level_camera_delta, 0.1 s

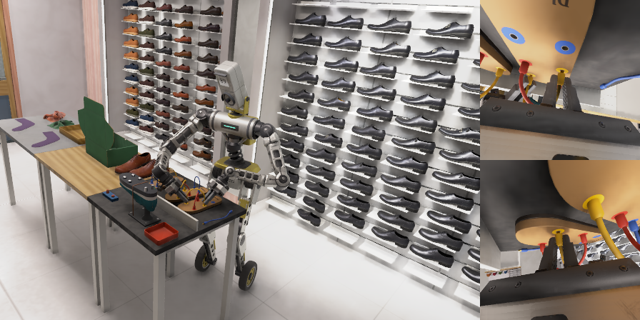R -207 897 1690, 71 70 -7, 11 -1 99, 11. L -103 896 1685, -58 70 -43, 62 2 -79, 12. Base. Camera 944, 3 36 93, 100 -10 0

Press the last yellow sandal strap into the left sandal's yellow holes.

R499505500500500501489 L501505501501500498488 B500500500
